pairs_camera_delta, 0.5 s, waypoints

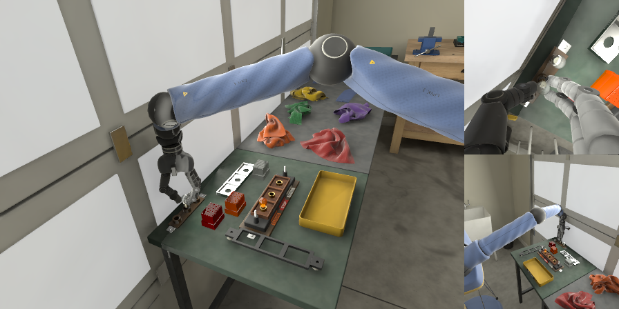R -161 143 965, 9 85 51, 100 -9 -2, 13, tips 0 -19 176, 15 17 177, -15 16 177. Base. Camera 1465, -9 -86 -51

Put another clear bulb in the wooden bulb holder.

position x=+1 y=+10 z=+7 rotation rx=+0.2 ry=+0.1 rz=+0.2 grip=-13 thumb thumb_x=+0 thumb_y=+8 thumb_z=-3 index index_x=+0 index_y=-7 index_z=-2 middle middle_x=+0 middle_y=-6 middle_z=-2 | base forward=+0 left=+0 turn_left=+0.0
